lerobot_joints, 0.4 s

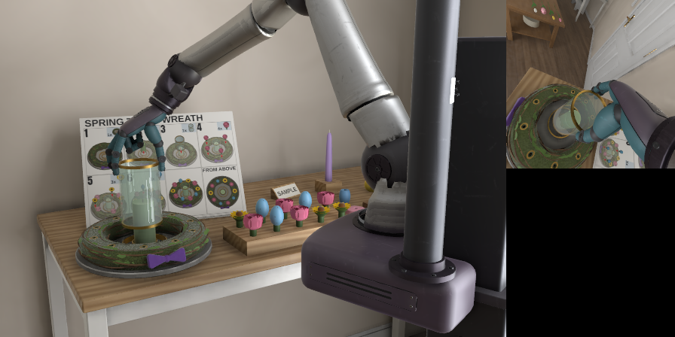R joints 5 33 9 84 35 46 -74, 616 110 997, 0 0 -100, 57 82 0, 83, tips 15 -1 124, 24 97 125, 6 96 125, -10 42 56, -22 42 51. Torso joints 647. Base. Camera -348 844 1273, 64 -74 -23, -76 -65 -1
{"j1.pos": 4.9, "j2.pos": 32.5, "j3.pos": 8.5, "j4.pos": 83.7, "j5.pos": 34.8, "j6.pos": 46.1, "j7.pos": -74.2, "grip.pos": 86, "thumb_x.pos": 14.9, "thumb_y.pos": -1.3, "thumb_z.pos": 124.3, "index_x.pos": 23.8, "index_y.pos": 96.5, "index_z.pos": 125.3, "middle_x.pos": 6.0, "middle_y.pos": 96.5, "middle_z.pos": 125.2, "ring_x.pos": -9.7, "ring_y.pos": 42.0, "ring_z.pos": 56.1, "little_x.pos": -21.9, "little_y.pos": 41.7, "little_z.pos": 51.2, "t1.pos": 647.5, "forward.pos": 0.0, "left.pos": 0.0, "turn_left.pos": 0.0}

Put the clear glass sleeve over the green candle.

{"j1.pos": 5.9, "j2.pos": 34.4, "j3.pos": 9.7, "j4.pos": 85.8, "j5.pos": 36.1, "j6.pos": 42.4, "j7.pos": -77.2, "grip.pos": 71, "thumb_x.pos": 15.9, "thumb_y.pos": 22.1, "thumb_z.pos": 124.5, "index_x.pos": 22.8, "index_y.pos": 84.3, "index_z.pos": 126.6, "middle_x.pos": 6.1, "middle_y.pos": 85.2, "middle_z.pos": 124.5, "ring_x.pos": -9.8, "ring_y.pos": 41.9, "ring_z.pos": 56.6, "little_x.pos": -21.4, "little_y.pos": 41.3, "little_z.pos": 52.0, "t1.pos": 647.6, "forward.pos": 0.0, "left.pos": 0.0, "turn_left.pos": 0.0}
